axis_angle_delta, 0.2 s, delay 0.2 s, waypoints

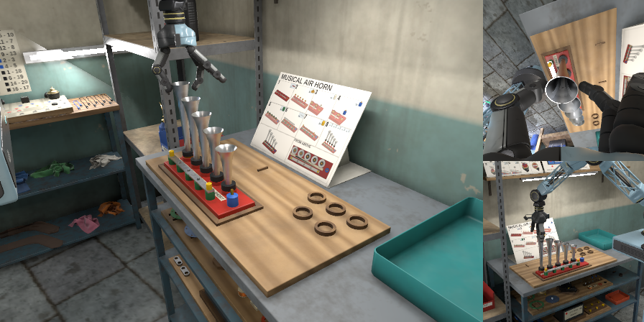R 635 425 290, -1 -1 -100, 94 -33 0, 58, tips 0 -41 175, 30 122 159, 0 40 178, -30 125 157. Base. Camera 210 -593 523, 48 77 -42, 84 -54 -4

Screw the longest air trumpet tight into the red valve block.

position: 0.0 0.2 0.1; rotation: 0.01 0.00 1.00 45.1; gripper: 5.8; thumb: 0.0 0.0 0.0; index: 0.0 0.3 -0.3; middle: 0.0 0.0 0.0; ring: 0.0 0.0 0.1
base: 0.0 0.0 0.0
